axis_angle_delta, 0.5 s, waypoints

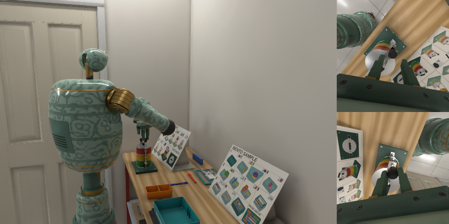R 383 -72 1087, -1 -1 -100, -99 14 1, 24. L 466 40 1095, -1 1 -100, 99 -11 -1, 39. Base. Camera -785 -1116 1539, 80 58 -17, 59 -81 0

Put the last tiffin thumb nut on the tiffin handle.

right position: 0.4 0.1 -2.8; rotation: 0.19 -0.21 0.96 1.5; gripper: 0.0
left position: -0.1 0.0 0.0
base: 0.0 0.0 0.0
